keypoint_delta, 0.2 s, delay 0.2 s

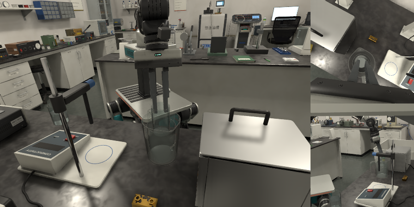R 4 252 463, 2 96 -29, -100 0 -8, 20. Camera 433, -2 45 89, 100 5 0

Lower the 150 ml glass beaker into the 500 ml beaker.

R500575501505500500496500499
